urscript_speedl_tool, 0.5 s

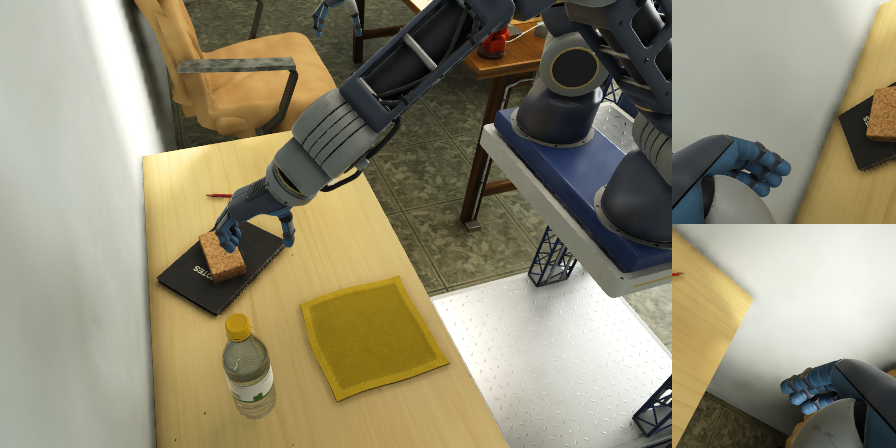R 4 510 1130, 0 100 0, -100 0 6, 78, tips 13 -6 104, 18 85 105, 3 85 105, -11 85 102. L -104 506 479, 0 100 0, 99 0 -12, 60, tips 12 -3 105, 18 -76 105, 3 -76 105, -10 -76 102. Camera 759, 0 71 71, 100 0 0

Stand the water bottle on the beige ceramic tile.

speedl(in_tool([0.000, 0.000, 0.000, 0.00, 0.00, 0.00]), a=5) # right
rq_move(6) # right
set_thumb([0.000, 0.000, 0.000]) # right
set_index([0.000, 0.000, 0.000]) # right
set_middle([0.000, 0.000, 0.000]) # right
set_ring([0.000, 0.000, 0.000]) # right
speedl(in_tool([-0.198, -0.004, 0.020, 0.01, 0.01, -0.09]), a=5) # left
rq_move(64) # left
set_thumb([0.000, 0.000, 0.000]) # left
set_index([0.000, 0.000, 0.000]) # left
set_middle([0.000, 0.000, 0.000]) # left
set_ring([0.000, 0.000, 0.000]) # left
